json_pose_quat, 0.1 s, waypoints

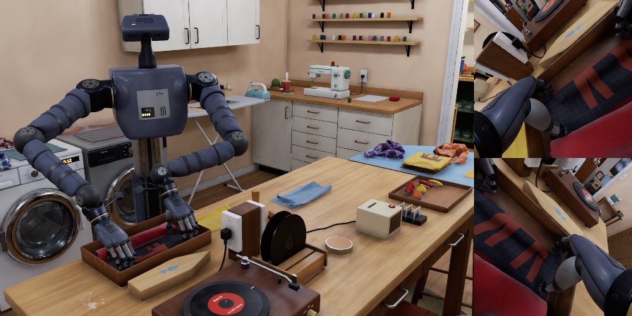R 601 -224 24, -1 0 -100, 83 55 0, 84, tips 15 -3 125, 22 96 125, 4 96 125, -13 96 122, -27 97 106. L 502 -19 24, 0 0 -100, -93 -36 0, 89, tips 15 5 124, 21 -99 126, 4 -99 125, -13 -100 122, -27 -98 105. Base. Camera 1865 -320 734, -89 34 -30, 36 93 -2
{"right": {"position": [0.601, -0.224, 0.024], "rotation": [0.002, -0.474, -0.880, 0.001], "gripper": 0.084, "thumb": [0.015, -0.003, 0.125], "index": [0.022, 0.096, 0.125], "middle": [0.004, 0.096, 0.125], "ring": [-0.013, 0.096, 0.122], "little": [-0.027, 0.097, 0.106]}, "left": {"position": [0.502, -0.019, 0.024], "rotation": [0.002, -0.825, 0.565, -0.001], "gripper": 0.089, "thumb": [0.015, 0.005, 0.124], "index": [0.021, -0.099, 0.126], "middle": [0.004, -0.099, 0.125], "ring": [-0.013, -0.100, 0.122], "little": [-0.027, -0.098, 0.105]}, "base": [0.000, 0.000, 0.000]}

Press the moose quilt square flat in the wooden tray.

{"right": {"position": [0.605, -0.222, 0.024], "rotation": [0.000, -0.470, -0.883, 0.001], "index": [0.021, 0.096, 0.125], "ring": [-0.013, 0.097, 0.122], "little": [-0.027, 0.098, 0.107]}, "left": {"position": [0.506, -0.019, 0.024], "rotation": [-0.004, -0.824, 0.566, 0.002], "middle": [0.004, -0.098, 0.125], "little": [-0.027, -0.100, 0.105]}}
